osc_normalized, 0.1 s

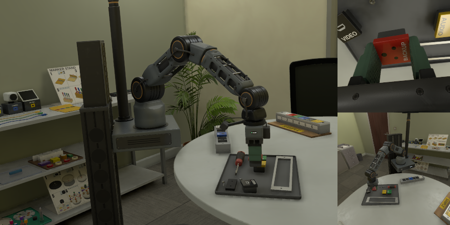R 378 -471 96, 1 0 -100, 35 94 0, 42. Base. Camera 12 -1572 483, 8 98 -20, 99 -10 -7

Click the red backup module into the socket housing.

[0.004, 0.139, 0.023, 0.003, 0.011, 0.113, 0.31, 0.000, 0.000, 0.000]
